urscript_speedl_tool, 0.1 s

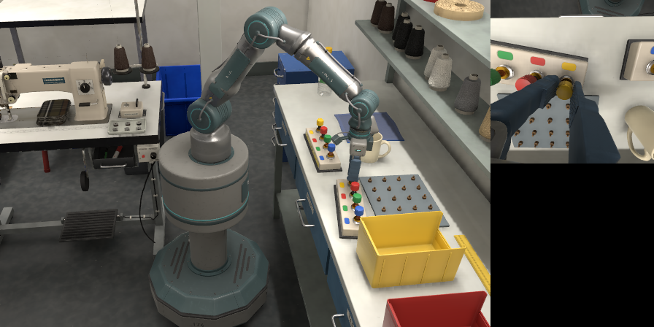R 348 948 1343, -1 100 0, 19 0 98, 24. Camera 1025, 0 56 83, 100 0 0

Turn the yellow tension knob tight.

speedl(in_tool([-0.029, 0.005, 0.001, -0.03, 0.01, 2.19]), a=5)
rq_move(214)
